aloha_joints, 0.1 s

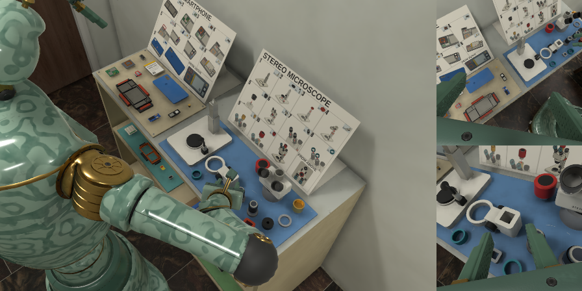R joints 66 76 -117 122 -24 -36 -66, 400 -291 106, 73 33 -61, 41 -91 0, 44. L joints 93 54 -50 118 129 -106 -143, 453 175 496, 40 -46 -79, -85 -50 -14, 110. Torso joints 369. Base. Camera -123 -657 1139, 48 37 -80, 61 -79 0
[1.617, 0.937, -0.881, 2.055, 2.259, -1.853, -2.496, 1.00, 1.159, 1.330, -2.036, 2.132, -0.424, -0.623, -1.146, 0.40, 0.369, 0.000, 0.000, 0.000]

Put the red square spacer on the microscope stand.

[1.617, 0.937, -0.881, 2.055, 2.259, -1.853, -2.496, 1.00, 1.079, 1.372, -2.012, 2.172, -0.420, -0.790, -1.019, 0.44, 0.369, 0.000, 0.000, 0.000]
